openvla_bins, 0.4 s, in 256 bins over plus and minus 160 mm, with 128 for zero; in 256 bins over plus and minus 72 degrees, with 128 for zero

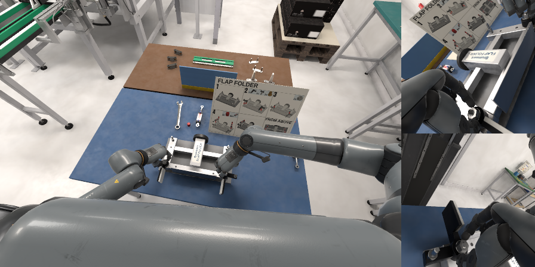R 108 167 704, -5 52 85, -83 45 -32, 10, tips 17 28 123, 25 65 124, 6 43 75, -13 40 66. L -169 125 729, 4 46 88, -66 67 -33, 10, tips 17 -27 123, 25 -65 125, 6 -44 75, -13 -40 66. Base. Head 4 60. Camera 778, 0 -50 -87

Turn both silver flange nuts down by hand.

128 128 128 128 128 128 9 128 132 128 128 126 128 128 128 128 128 128 128 128 128 128 128 128 128 5 129 124 128 128 134 128 128 128 128 128 128 128 128 128 128 128 128
